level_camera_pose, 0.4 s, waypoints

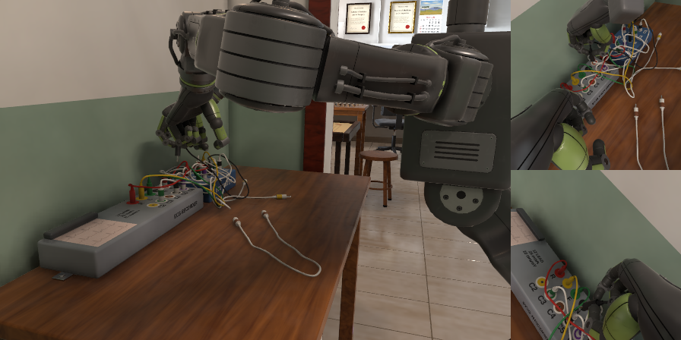R -175 178 951, -13 99 -4, -99 -13 -9, 1, tips 18 34 107, 18 56 109, 6 45 62, -10 43 55, -22 42 50. L -78 151 780, 35 93 6, 69 -21 -70, 13, tips 17 -27 107, 17 -67 108, 6 -43 74, -10 -40 66, -21 -39 59. Base. Camera 333, 0 23 97, 100 -1 0
R456545488487599496401487491001t500500500i500500500m500500500r500500500l500500500 L481538445535593506569479430013t500500500i500500500m500500500r500500500l500500500 B500500500

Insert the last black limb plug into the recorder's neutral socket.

R444553493491599512403494479000t502521487i505480485m500500501 L486533430503600500577498436013l500501499
